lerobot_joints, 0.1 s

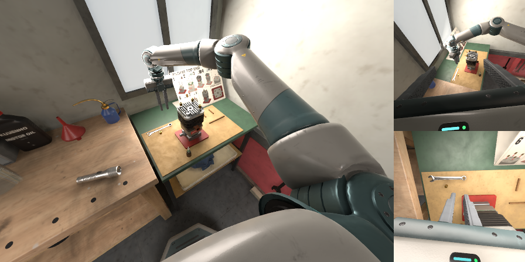R joints 101 15 -110 61 -72 80 44, 755 -115 191, -1 0 -100, -1 -100 0, 21. L joints 100 53 -32 113 -69 89 18, 488 204 650, 47 -71 -52, -84 -55 -1, 128. Torso joints 718. Base. Head -24 47. Camera 129 -31 643, 62 -28 -73, -41 -91 0
{"right_j1.pos": 100.8, "right_j2.pos": 15.0, "right_j3.pos": -110.3, "right_j4.pos": 61.5, "right_j5.pos": -72.3, "right_j6.pos": 80.2, "right_j7.pos": 43.8, "right_grip.pos": 17, "left_j1.pos": 99.7, "left_j2.pos": 52.8, "left_j3.pos": -31.8, "left_j4.pos": 113.4, "left_j5.pos": -69.0, "left_j6.pos": 88.7, "left_j7.pos": 18.4, "left_grip.pos": 100, "t1.pos": 717.8, "forward.pos": 0.0, "left.pos": 0.0, "turn_left.pos": 0.0, "pan.pos": -24.5, "tilt.pos": 46.8}

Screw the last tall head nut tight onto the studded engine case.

{"right_j1.pos": 95.9, "right_j2.pos": 12.9, "right_j3.pos": -109.5, "right_j4.pos": 62.1, "right_j5.pos": -76.1, "right_j6.pos": 76.7, "right_j7.pos": 23.3, "right_grip.pos": 17, "left_j1.pos": 99.7, "left_j2.pos": 52.9, "left_j3.pos": -31.8, "left_j4.pos": 113.4, "left_j5.pos": -69.0, "left_j6.pos": 88.7, "left_j7.pos": 18.4, "left_grip.pos": 100, "t1.pos": 717.8, "forward.pos": 0.1, "left.pos": 0.0, "turn_left.pos": 0.0, "pan.pos": -24.4, "tilt.pos": 46.8}
